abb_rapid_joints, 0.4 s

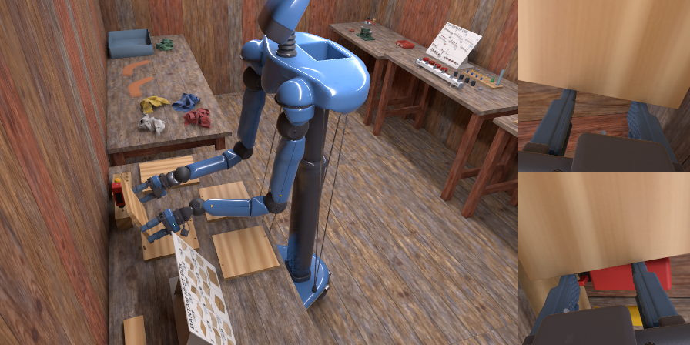R joints -11 4 85 -21 -17 -65, 668 -124 165, 96 8 -28, 29 -3 96, 54. L joints -16 1 92 -50 -30 -41, 644 146 183, 95 13 -27, -28 4 -96, 54. Torso joints 723. Base. Camera 578 1312 1300, -26 -76 -60, -95 31 2
T_ROB_R: MoveAbsJ [-11.1,4.3,85.3,-21.1,-17.3,-64.8], vmax, fine, tool0;
T_ROB_R: g_MoveTo 54.2;
T_ROB_L: MoveAbsJ [-15.8,1.4,91.6,-50.5,-30.0,-41.1], vmax, fine, tool0;
T_ROB_L: g_MoveTo 53.7;
Set_torso [723.1];
Set_base [0.0,0.0,0.0];

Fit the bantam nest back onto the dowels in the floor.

T_ROB_R: MoveAbsJ [-12.8,4.3,80.6,-55.1,-10.8,-31.4], vmax, fine, tool0;
T_ROB_L: MoveAbsJ [-14.7,1.6,85.6,-65.7,-20.5,-24.5], vmax, fine, tool0;
Set_base [0.1,-0.1,0.0];
